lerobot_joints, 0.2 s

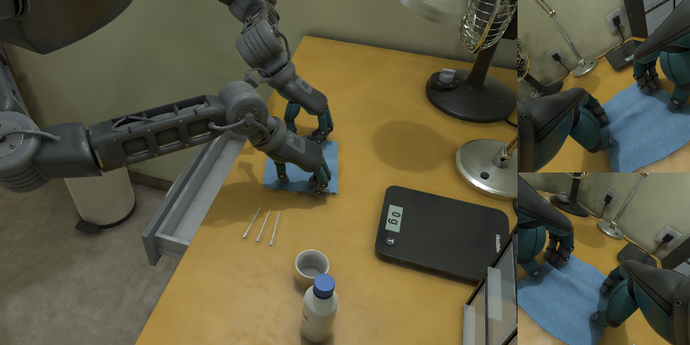R joints 65 35 -70 88 57 -59 31, 638 -96 915, -5 9 -99, 92 39 -1, 38, tips 15 20 125, 21 73 125, 4 73 125, -13 74 122. L joints 54 18 -61 94 19 -90 75, 599 22 915, 5 -9 -99, -96 -26 -3, 27, tips 16 -26 124, 21 -68 125, 4 -68 125, -12 -63 122. Torso joints 331. Base. Camera 865 -679 1561, -34 62 -71, 88 48 0
{"right_j1.pos": 64.9, "right_j2.pos": 35.0, "right_j3.pos": -69.7, "right_j4.pos": 87.7, "right_j5.pos": 57.1, "right_j6.pos": -59.0, "right_j7.pos": 30.6, "right_grip.pos": 39, "right_thumb_x.pos": 15.1, "right_thumb_y.pos": 20.5, "right_thumb_z.pos": 124.6, "right_index_x.pos": 20.9, "right_index_y.pos": 73.2, "right_index_z.pos": 125.5, "right_middle_x.pos": 4.4, "right_middle_y.pos": 72.9, "right_middle_z.pos": 124.7, "right_ring_x.pos": -12.8, "right_ring_y.pos": 74.0, "right_ring_z.pos": 121.7, "left_j1.pos": 53.5, "left_j2.pos": 17.6, "left_j3.pos": -61.4, "left_j4.pos": 94.2, "left_j5.pos": 19.0, "left_j6.pos": -90.4, "left_j7.pos": 74.9, "left_grip.pos": 28, "left_thumb_x.pos": 15.6, "left_thumb_y.pos": -26.4, "left_thumb_z.pos": 124.1, "left_index_x.pos": 21.0, "left_index_y.pos": -68.4, "left_index_z.pos": 124.8, "left_middle_x.pos": 4.1, "left_middle_y.pos": -68.1, "left_middle_z.pos": 124.7, "left_ring_x.pos": -12.4, "left_ring_y.pos": -62.9, "left_ring_z.pos": 121.9, "t1.pos": 330.7, "forward.pos": 0.0, "left.pos": 0.0, "turn_left.pos": 0.0}

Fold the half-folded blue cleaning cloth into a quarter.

{"right_j1.pos": 64.7, "right_j2.pos": 35.1, "right_j3.pos": -69.8, "right_j4.pos": 87.8, "right_j5.pos": 57.0, "right_j6.pos": -58.9, "right_j7.pos": 30.8, "right_grip.pos": 39, "right_thumb_x.pos": 15.1, "right_thumb_y.pos": 20.4, "right_thumb_z.pos": 124.5, "right_index_x.pos": 20.9, "right_index_y.pos": 72.6, "right_index_z.pos": 125.4, "right_middle_x.pos": 4.3, "right_middle_y.pos": 73.3, "right_middle_z.pos": 125.1, "right_ring_x.pos": -12.9, "right_ring_y.pos": 74.7, "right_ring_z.pos": 121.7, "left_j1.pos": 53.4, "left_j2.pos": 17.7, "left_j3.pos": -61.5, "left_j4.pos": 94.4, "left_j5.pos": 18.8, "left_j6.pos": -90.3, "left_j7.pos": 75.0, "left_grip.pos": 29, "left_thumb_x.pos": 15.5, "left_thumb_y.pos": -24.8, "left_thumb_z.pos": 124.5, "left_index_x.pos": 21.0, "left_index_y.pos": -67.8, "left_index_z.pos": 125.0, "left_middle_x.pos": 4.1, "left_middle_y.pos": -68.1, "left_middle_z.pos": 124.8, "left_ring_x.pos": -12.4, "left_ring_y.pos": -62.8, "left_ring_z.pos": 121.9, "t1.pos": 330.5, "forward.pos": 0.1, "left.pos": 0.0, "turn_left.pos": 0.0}
